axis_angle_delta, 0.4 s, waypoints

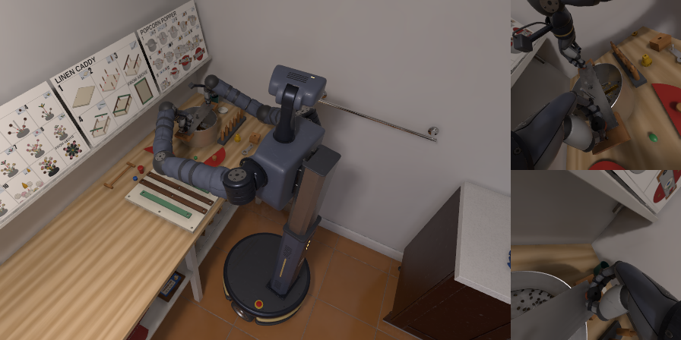R 702 -283 1000, 0 0 -100, 75 -66 0, 20, tips 16 30 124, 23 64 125, 6 65 125, -10 42 57, -22 41 51. L 635 -37 1000, 1 1 -100, -33 94 0, 20, tips 15 -29 124, 25 -65 126, 5 -64 125, -10 -42 57, -22 -41 51. Base. Camera -334 761 2090, 36 -56 -75, -79 -60 7

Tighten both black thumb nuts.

right position: 0.0 -0.1 0.0; rotation: -0.03 0.02 -1.00 14.5; gripper: 0.5; thumb: 0.3 3.0 -1.2; index: -0.1 -1.4 -0.4; middle: 0.0 -1.5 -0.7; ring: -0.1 0.1 -0.1; little: 0.0 0.0 -0.1
left position: -0.1 0.0 0.0; rotation: -0.02 0.04 -1.00 14.5; gripper: 0.5; thumb: 0.3 -2.7 -1.1; index: -0.3 1.8 -0.6; middle: 0.0 1.2 -0.6; ring: 0.0 -0.1 -0.1; little: 0.1 0.1 0.1
base: 0.0 0.0 0.0
